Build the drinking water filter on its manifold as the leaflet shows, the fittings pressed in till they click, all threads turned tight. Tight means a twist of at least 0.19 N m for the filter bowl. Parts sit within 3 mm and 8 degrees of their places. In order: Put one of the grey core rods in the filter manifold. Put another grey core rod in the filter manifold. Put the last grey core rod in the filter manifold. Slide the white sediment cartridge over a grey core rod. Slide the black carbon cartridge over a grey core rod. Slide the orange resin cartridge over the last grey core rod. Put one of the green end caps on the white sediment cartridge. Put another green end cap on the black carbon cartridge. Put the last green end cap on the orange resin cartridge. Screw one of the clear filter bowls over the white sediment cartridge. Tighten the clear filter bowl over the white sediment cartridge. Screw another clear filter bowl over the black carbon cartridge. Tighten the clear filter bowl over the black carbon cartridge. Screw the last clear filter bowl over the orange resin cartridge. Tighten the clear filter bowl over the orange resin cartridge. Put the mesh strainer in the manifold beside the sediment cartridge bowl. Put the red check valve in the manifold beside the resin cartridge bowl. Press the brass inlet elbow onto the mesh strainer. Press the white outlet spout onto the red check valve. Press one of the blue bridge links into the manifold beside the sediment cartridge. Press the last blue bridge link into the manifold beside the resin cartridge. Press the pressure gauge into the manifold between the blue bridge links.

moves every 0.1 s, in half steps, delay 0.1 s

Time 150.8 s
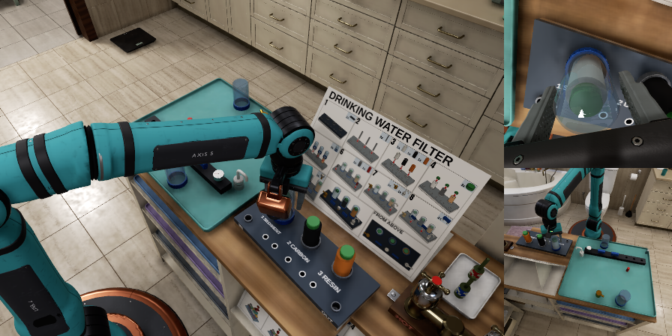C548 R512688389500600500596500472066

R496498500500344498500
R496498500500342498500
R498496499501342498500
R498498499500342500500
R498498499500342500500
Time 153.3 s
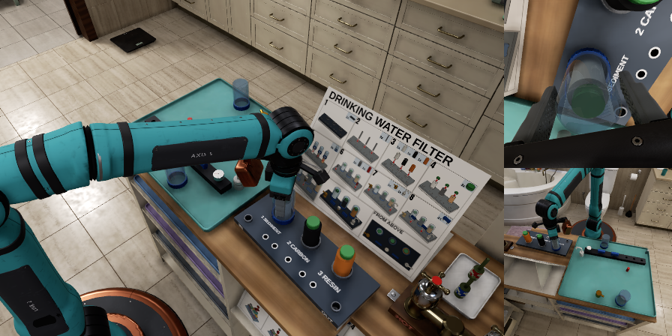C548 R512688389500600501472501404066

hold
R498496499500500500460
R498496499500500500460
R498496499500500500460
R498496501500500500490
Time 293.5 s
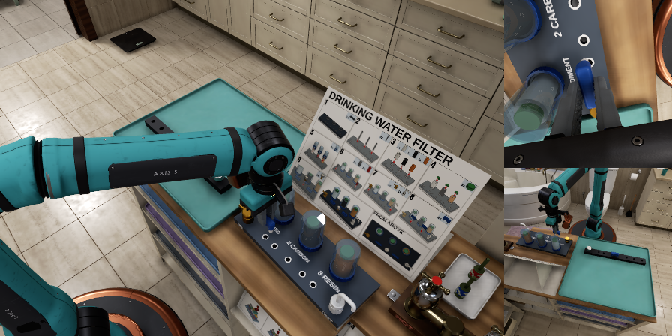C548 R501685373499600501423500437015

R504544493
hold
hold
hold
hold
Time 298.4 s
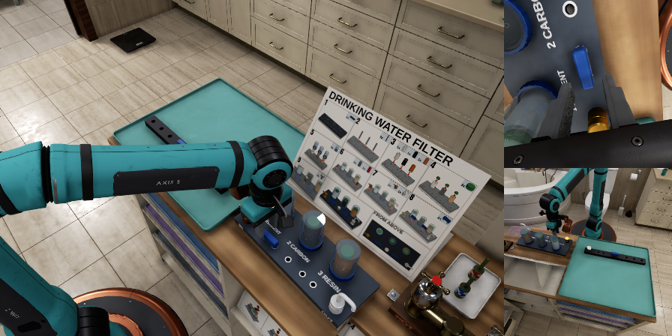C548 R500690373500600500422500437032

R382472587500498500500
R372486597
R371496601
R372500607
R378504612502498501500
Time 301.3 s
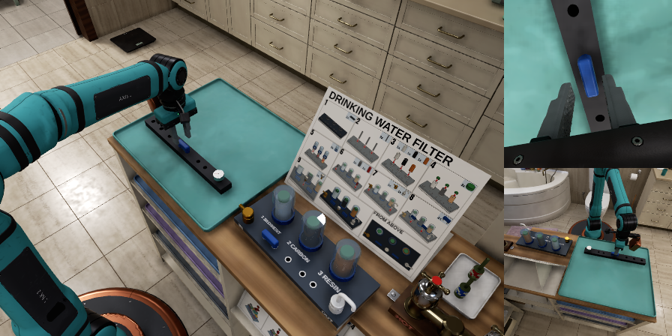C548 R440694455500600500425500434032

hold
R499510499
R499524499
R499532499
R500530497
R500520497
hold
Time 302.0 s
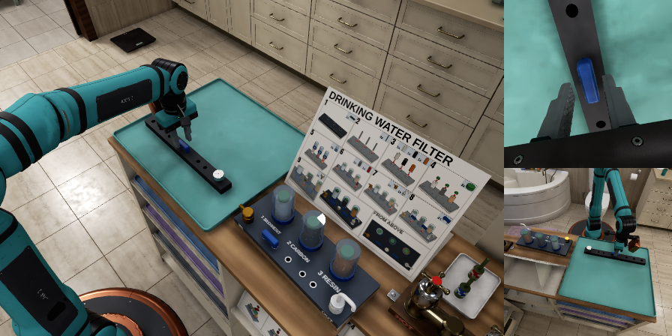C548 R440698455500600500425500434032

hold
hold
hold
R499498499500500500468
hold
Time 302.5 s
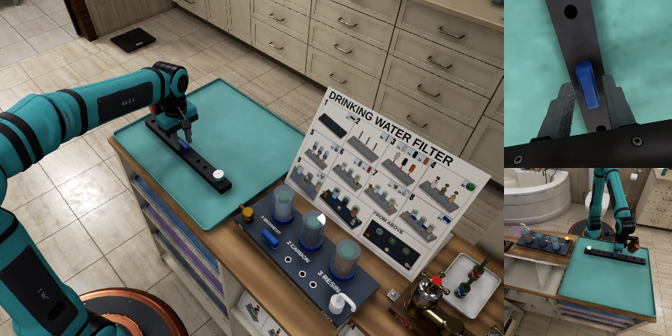C548 R440700455500600500425500434029

hold
hold
R500484497
R501458499
R506430490
R516410476
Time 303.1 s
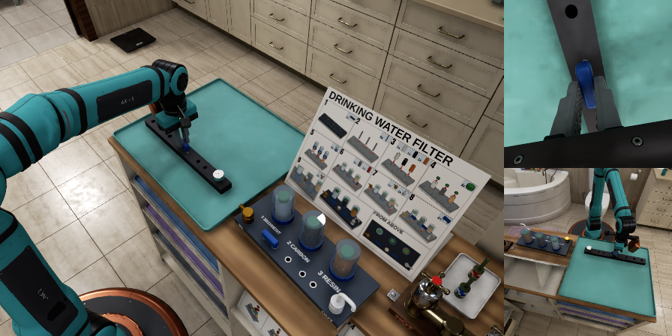C548 R440697455500600500425500434015

R533408454
R553418429
R571436405
R584456387500502500500
R592474376
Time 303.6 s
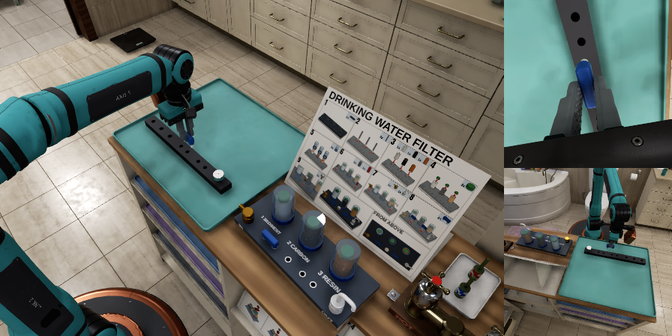C548 R448682445500600500425500434015

R594486373
R595494371498502499500
R596498369
R596498369
R596498369498502499500
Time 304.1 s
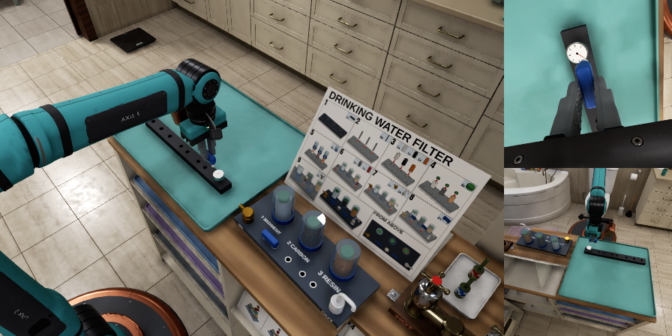C548 R465680422499600501424500434015

R597498370
R597500370
R596500369
R596500369498502499500
R596498369
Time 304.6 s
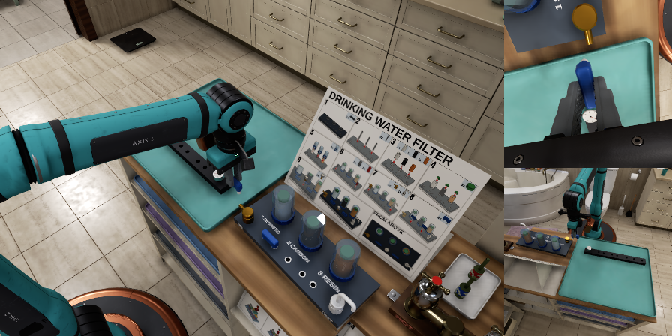C548 R483680398499600501424500435015

R596498369
R597498370
R597500370497502497500
R597502370
R597504370
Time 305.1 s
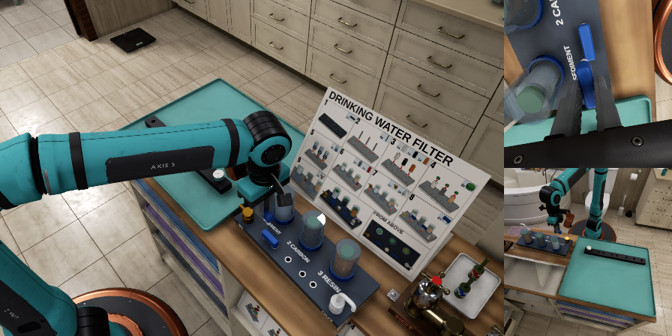C548 R501680375499600501423500436015

R595508371498502499500
R593518372
R583530384
R569546404498502499500
R549556431
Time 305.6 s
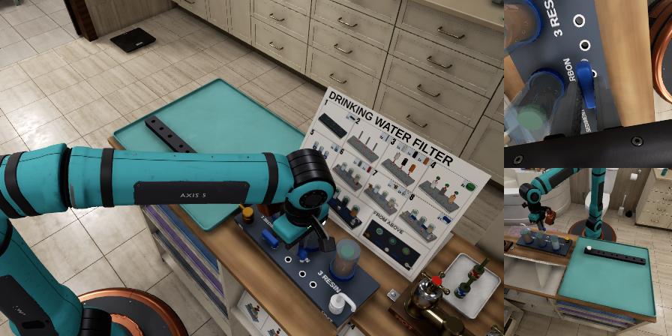C548 R518683352500600501423500437015

R529560459
R514550480
R503532493
R500516497
hold
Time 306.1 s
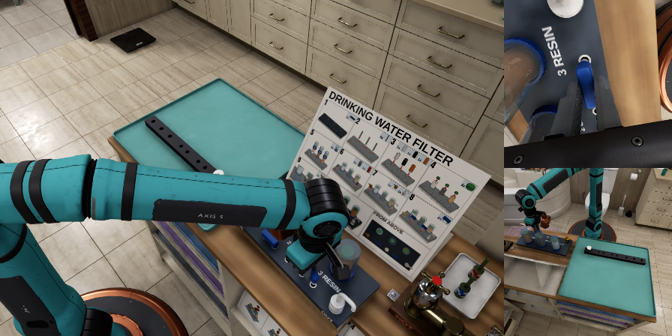C548 R524692345500600500422500437015

hold
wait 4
R496496502
hold
hold
R496498502
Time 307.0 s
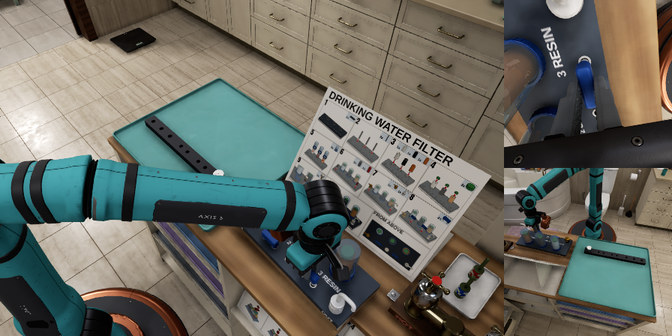C548 R524693345500600500422500437015

R496500502
R496504502
R497508500
R497510500
R497512500
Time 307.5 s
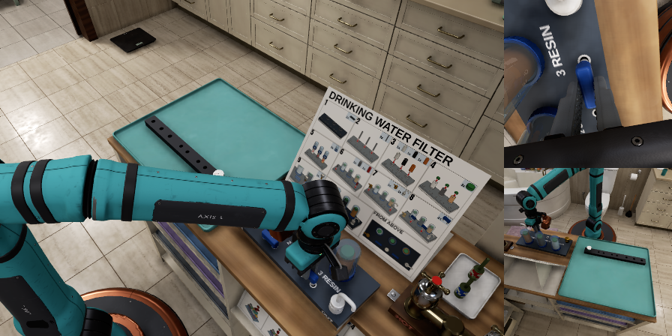C548 R523694345500600500422500437015

R497512500
R497514500
R497518500
R497498500
hold
hold
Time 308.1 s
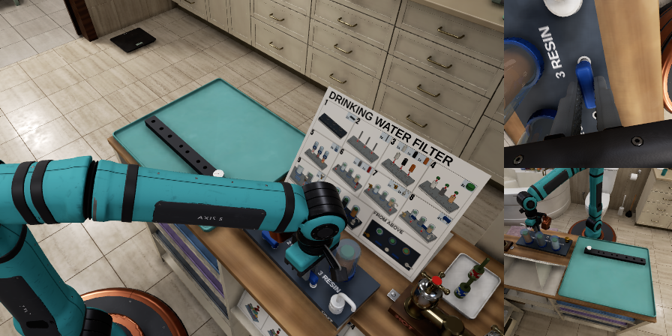C548 R523695345500600500422500437015

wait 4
R497500500
R497502500
R497506500
R497510500
R497512500
R497516500
R497498500
hold
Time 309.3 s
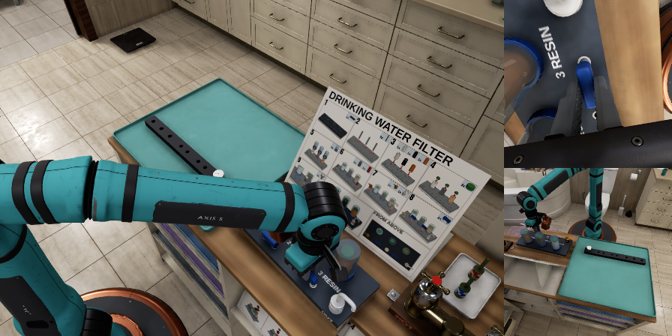C548 R523695345500600500422500437015

hold
hold
hold
hold
hold
R497498500
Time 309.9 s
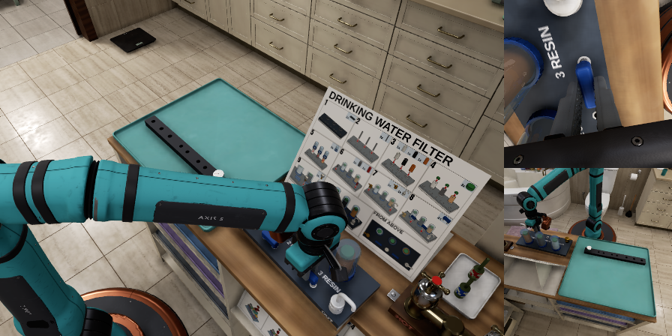C548 R523695345500600500422500437015

R497500500
R497504500
R497506500
R497508500
R497508500
R497510500
R497510500
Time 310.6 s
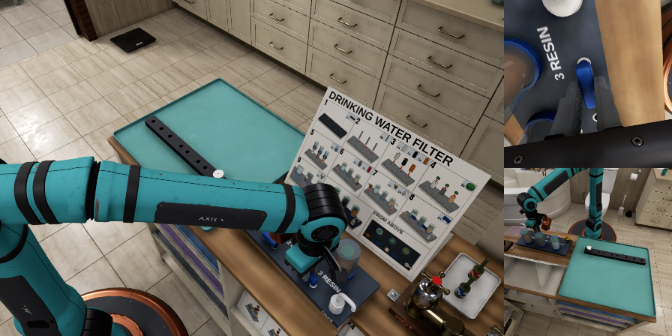C548 R523696345500600500422500437015

hold
hold
hold
R496504499
R496510499
R496514499
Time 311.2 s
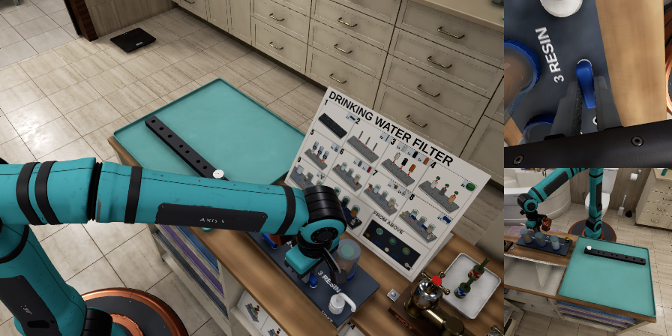C548 R523697345500600500422500437015

R497518500
R497518500
hold
R497510500
R496504499
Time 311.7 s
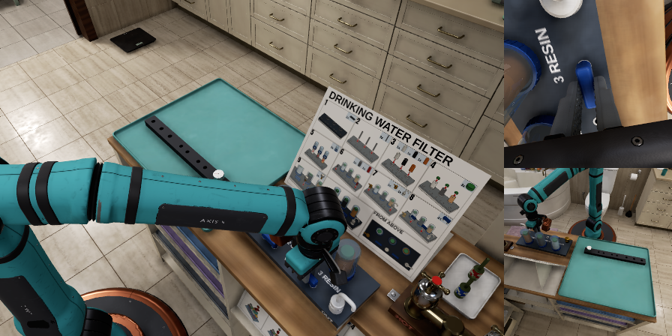C548 R523698345500600500422500437015

R496498499
R496492499
hold
R494490501
hold
hold
R497496500
hold
hold
hold
R498498499
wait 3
R497498500500500500533
hold
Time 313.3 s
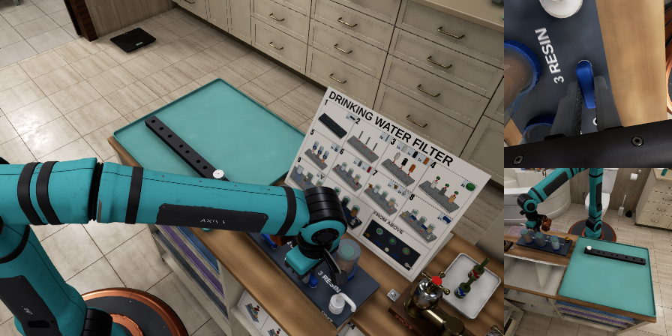C548 R523698345500600500422500437015

hold
hold
hold
R494482501
R489460504
R471446520
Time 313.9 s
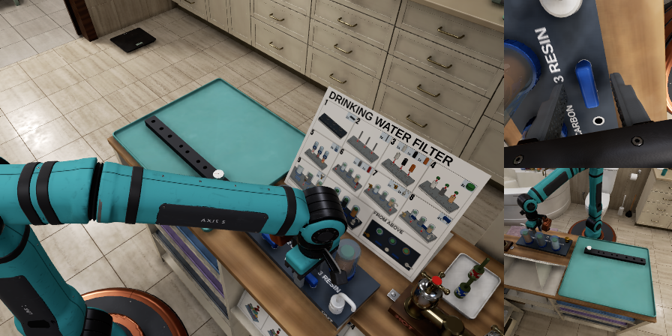C548 R523697345500600500422500437048

R443444542
R414456564500502500500
R391468581
R377480591
R371488597
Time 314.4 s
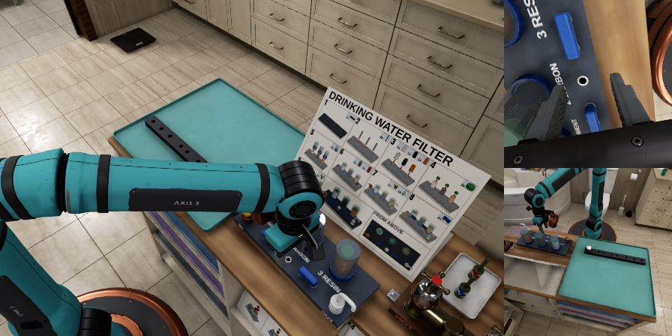C548 R511689355500600500422500438048

R372492603500502500500
R378494612
R386496621
R396496629502502501500
R410498638
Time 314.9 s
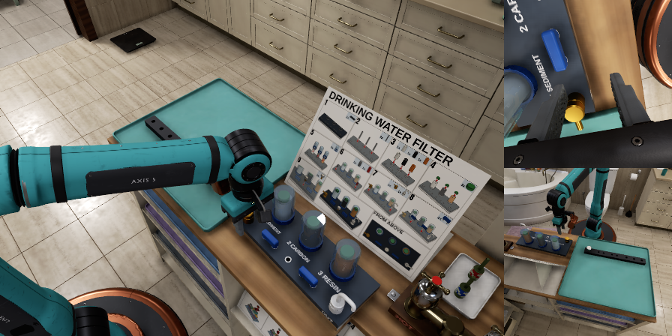C548 R489688375501600499421500438048

R421496644
R432498650
R439500655502502501500
R445506654
R448512649
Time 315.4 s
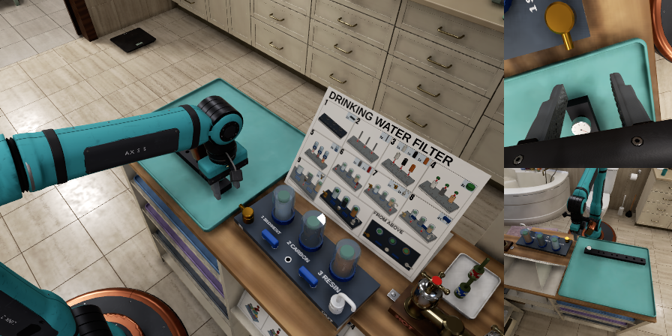C548 R475688402500600499421500439048

R457522626503502500500
R469528594
R480526560
R489518532
hold
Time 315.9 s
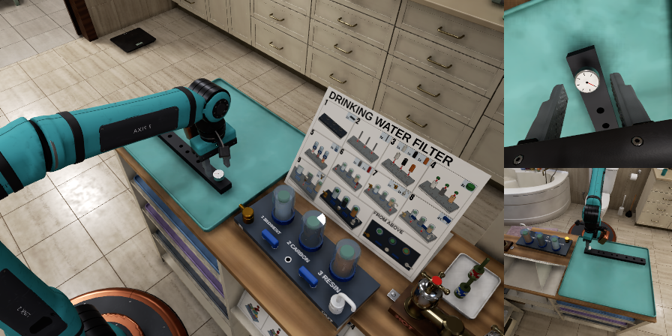C548 R469692422501600499420500440048

R499502504502500501500
R500500500
hold
hold
hold
hold
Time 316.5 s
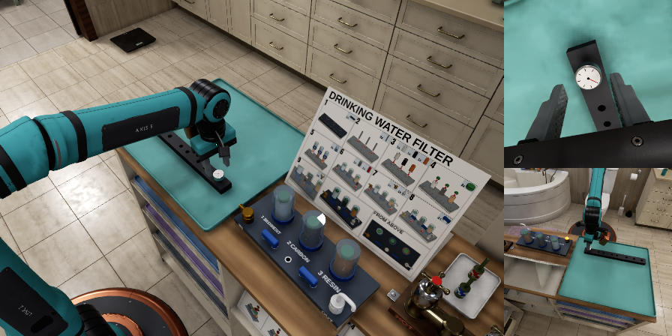C548 R469693423500600500420500440048

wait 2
R500514497
R500530497
R499540494
R498538496
R498526496
hold
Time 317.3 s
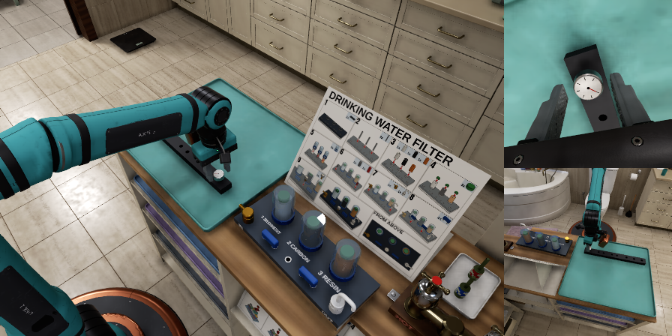C548 R469698422500600500420500440048

hold
hold
hold
R498498499500500500460
R498498499500500500460
R498498499500500500460
